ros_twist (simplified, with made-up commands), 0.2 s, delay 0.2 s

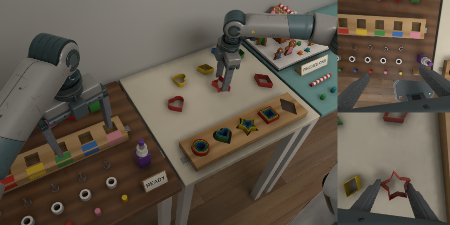R 625 -387 54, 0 0 -100, -86 51 0, 67. L 594 195 253, 0 0 -100, 0 -100 0, 128. Base. Camera 147 314 865, 47 -42 -78, -65 -76 2

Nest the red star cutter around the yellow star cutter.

right_twist: {linear: {x: -0.202, y: 0.082, z: 0.010}, angular: {x: -0.02, y: 0.00, z: 0.41}}
right_gripper: {position: 0.064}
left_twist: {linear: {x: 0.000, y: 0.000, z: 0.000}, angular: {x: 0.00, y: 0.00, z: 0.00}}
left_gripper: {position: 0.128}
cmd_vel: {linear: {x: 0.000, y: 0.000}, angular: {z: 0.00}}
